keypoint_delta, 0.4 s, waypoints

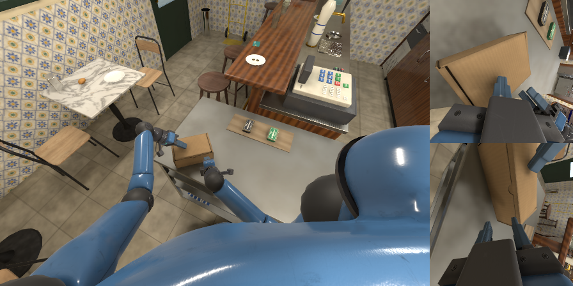R -38 737 360, -16 71 69, -16 -71 69, 44. L -168 720 458, 65 75 10, 75 -62 -25, 0. Base. Head -17 57. Camera 834, 0 83 55, 100 0 0

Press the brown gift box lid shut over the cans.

R525495500500500500500500500 L502512498503497499497503501 B500500500
